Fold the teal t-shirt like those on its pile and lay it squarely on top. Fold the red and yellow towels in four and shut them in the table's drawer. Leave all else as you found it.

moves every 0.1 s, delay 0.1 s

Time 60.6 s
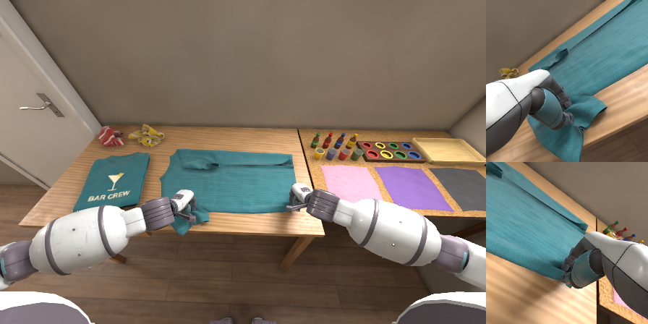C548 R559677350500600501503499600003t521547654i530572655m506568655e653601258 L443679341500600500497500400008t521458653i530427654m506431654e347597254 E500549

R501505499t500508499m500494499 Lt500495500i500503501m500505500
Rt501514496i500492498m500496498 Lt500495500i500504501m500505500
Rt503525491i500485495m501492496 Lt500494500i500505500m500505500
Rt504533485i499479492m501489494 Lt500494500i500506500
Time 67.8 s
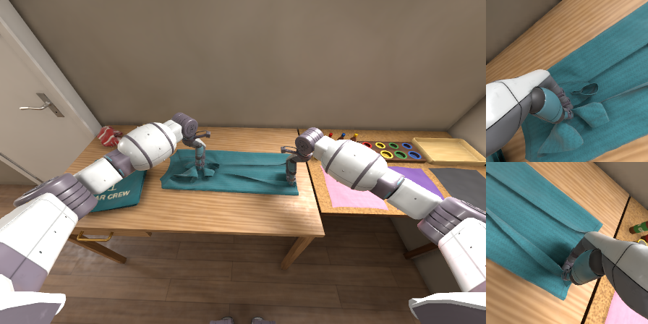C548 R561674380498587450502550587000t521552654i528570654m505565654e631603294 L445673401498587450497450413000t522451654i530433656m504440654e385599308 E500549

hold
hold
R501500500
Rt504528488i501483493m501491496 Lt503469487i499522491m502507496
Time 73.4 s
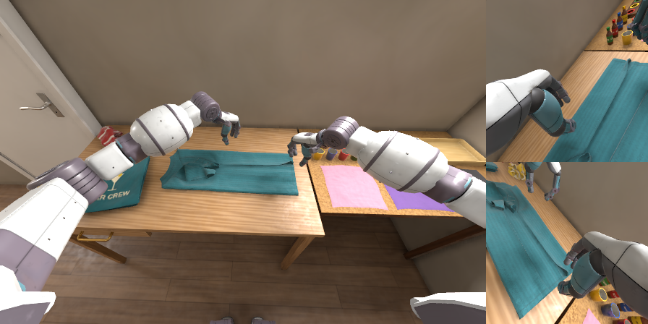C548 R564644389500600500454500589044t522526653i530590654m506590654e651586281 L488641419500600499446499416044t521474653i530410654m506410654e393594318 E500549

R502497488499483501500 L553498508500516500500e539494523
R501497488499483500500 L553499507500514500500e541494521
R499498488499484500500 L552500507500514499500e542495519
R498498488500484501500 L552500505501514499500
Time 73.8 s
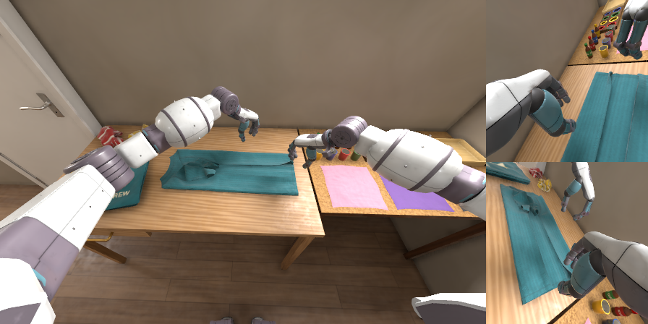C548 R564643384500600500434500575044t522526653i530590654m506590654e654583279 L509640423499600500428499431044t521474653i530410654m506410654e409592327 E500549

R497500488499484501500 L550500505501513500500
R496499488499485500500 L549500503500512500500
R495499489499485500500 L547500503500512500500
R494499489500486500500 L545501503501512500500
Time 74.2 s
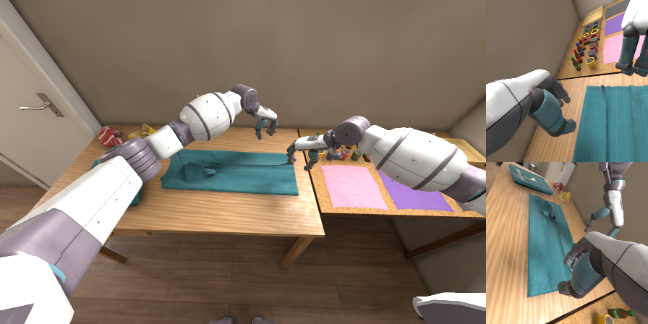C548 R563642380500600500420500561044t522526653i530590654m506590654e655581278 L528640425499600500417499444044t521474653i530410654m506410654e427590334 E500549

R494499490500487501500 L543501502501511500500
R494498490500488501500 L540501501500510499500
R494499492499489500500 L536501501500509500500e539490505
R494500492499490500500e498498505 L533501501501508500500e536489504
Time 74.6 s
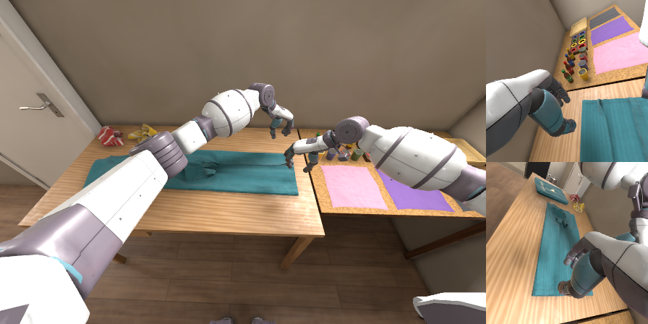C548 R561642375500600500410499544044t522526653i530590654m506590654e655581279 L546640426499600500409499459044t521474653i530410654m506410654e446587337 E500549

R495500493500491500500 L530500501501507500500e533489502
R496499494500492500500 L525501500500506500500e528489501
L515501499500504500500e517492501
L505500500
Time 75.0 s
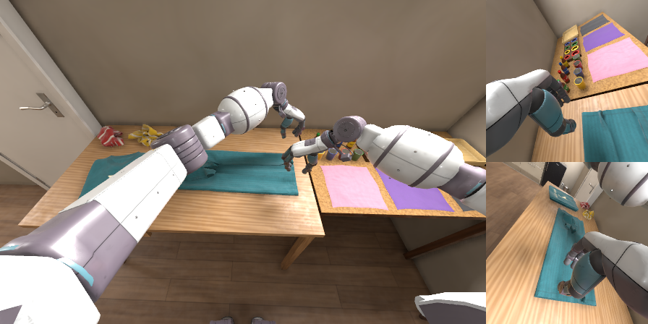C548 R559642372500600500404500530044t522526653i530590654m506590654e654581280 L560641426500600500404499471044t521474653i530410654m506410654e460583338 E500549

hold
hold
hold
hold
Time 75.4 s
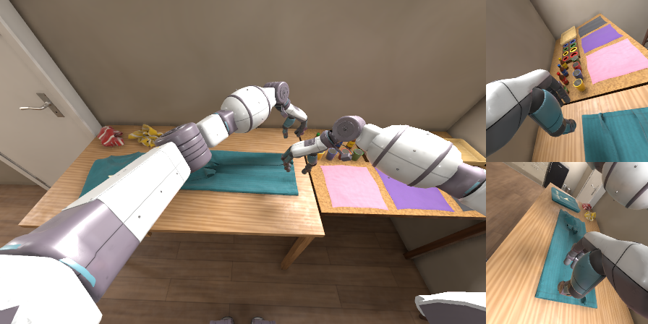C548 R559642372500600500404500528044t522526653i530590654m506590654e654581281 L562641426500600500404500472044t521474653i530410654m506410654e462582338 E500549

R500505499499500500500e499507499 L501506499e500508499
R500515497498500500500e498521499 L501518497499500500500e500526499
R500527496e499535499 L500531496498500500500e498547501
R500532498499500500500e500542499 L500536498498500500500e496556504
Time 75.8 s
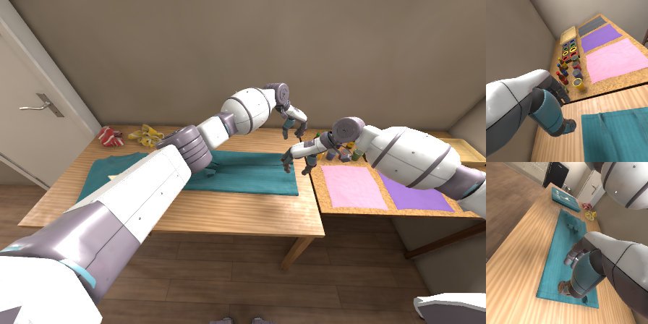C548 R558643370500600499404500529044t522526653i530590654m506590654e653584280 L562643425500600499404500472044t521474653i530410654m506410654e462585337 E500549

R500529501500500500500e500542499 L500530502e496554504
R501523502e500537500 L500521502e497546504
R500520500e501533500 L500517500e497540505
R500517500e502530501 L500515500e497537505
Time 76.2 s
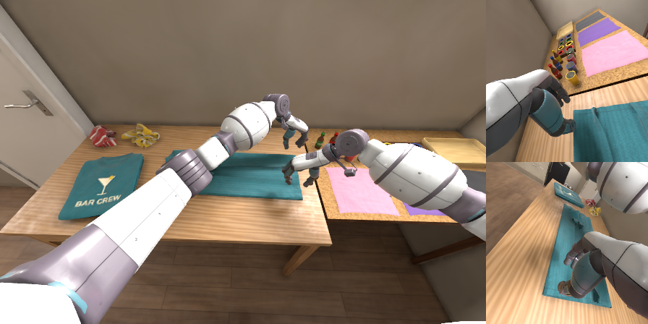C548 R558646358500600497404501528044t522526653i530590654m506590654e653591267 L562647412500600497404499472044t521474653i530410654m506410654e461597326 E500549

R500516501501500500500e501530501 L500515501501500500500e498536504
R501516502e501531500 L500515502501500500500e500536503
R500514503501500500500e500531500 L500512503501500500500e501534503
R500511502501500500500e500529501 L501508502501500500500e503531504
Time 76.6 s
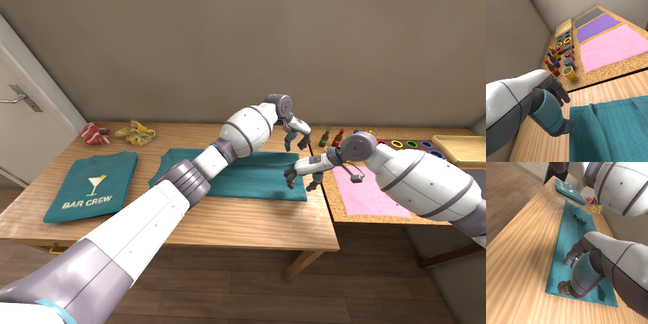C548 R559643351500600498404500528044t522526653i530590654m506590654e654593261 L562644406500600498404500472044t521474653i530410654m506410654e460602321 E500549

R500503502501500500500e499522501 L500501502502500500500e504522502
R500498502501500500500e499510501 L500495502e504509501
Re499502500
hold
